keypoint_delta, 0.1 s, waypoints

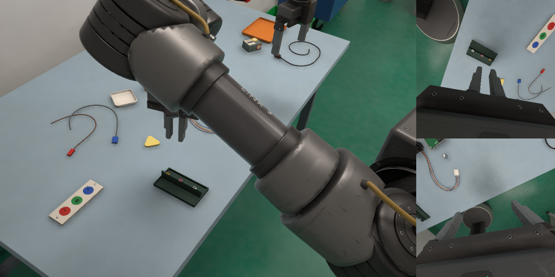R 264 550 996, 0 100 0, 72 0 70, 110. L -29 603 659, 0 100 0, -96 0 27, 18. Base. Camera 794, 5 68 73, 100 -7 0

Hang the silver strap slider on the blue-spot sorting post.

R500499499 L520520495505500511495500489 B501500500
